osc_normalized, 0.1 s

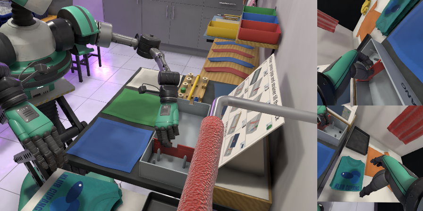R 469 -184 198, -1 -1 -100, 99 14 -1, 96, tips 15 -12 123, 21 106 124, 4 106 125, -13 107 122, -28 104 102. L 590 163 71, 29 6 -96, -41 91 -7, 0, tips 15 -40 124, 24 -54 125, 6 -55 125, -10 -43 56, -22 -42 51. Base. Camera 969 -353 664, -53 63 -57, 75 66 4

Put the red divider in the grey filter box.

[0.000, 0.000, 0.000, 0.000, 0.000, 0.000, -1.00, 0.000, 0.000, 0.000, 0.000, 0.000, 0.000, 0.000, 0.000, 0.000, 0.000, 0.000, 0.000, 0.000, 0.000, 0.000, 0.000, 0.000, 0.000, 0.000, 0.000, 0.000, 0.96, -0.001, 0.006, 0.000, 0.000, -0.006, 0.001, 0.000, 0.000, 0.000, 0.000, 0.000, 0.000, 0.000, 0.000, 0.000, 0.000, 0.000, 0.000]
